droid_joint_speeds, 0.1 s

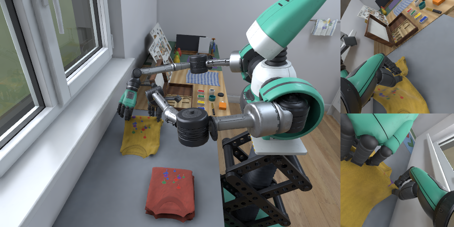R joints 81 25 -76 51 110 -62 -84, 647 -87 115, 24 6 -97, -8 100 4, 2, tips 16 35 125, 21 52 126, 8 52 127, -13 47 122, -28 49 109. L joints 90 18 -96 82 100 -46 -29, 492 -101 119, 2 1 -100, -7 100 1, 2, tips 14 -35 125, 21 -51 126, 5 -51 126, -13 -48 122, -28 -49 110. Torso joints 235. Base. Camera 356 834 783, 7 -83 -56, -99 -11 4

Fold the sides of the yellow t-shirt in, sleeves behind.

[0.02, 0.13, 0.03, 0.23, -0.01, 0.01, 0.11, 1.00, 0.000, 0.000, 0.000, 0.000, 0.000, 0.000, 0.000, 0.000, 0.000, 0.000, 0.000, 0.000, 0.000, 0.000, 0.000, 0.09, 0.01, 0.03, 0.09, -0.01, -0.10, 0.06, 1.00, 0.000, 0.000, 0.000, 0.000, 0.000, 0.000, 0.000, 0.000, 0.000, 0.000, 0.000, 0.000, 0.000, 0.000, 0.000, 0.000, 0.000, 0.000, 0.00]
